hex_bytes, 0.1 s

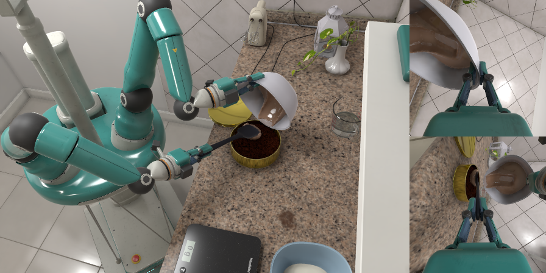R -71 851 625, 71 33 62, 25 -94 22, 7. L 96 708 769, 90 1 43, -14 -94 30, 6. Camera 989, -7 78 62, 100 9 0

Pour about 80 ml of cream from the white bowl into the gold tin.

8007D279B800800800FEA800800800800800800FFF
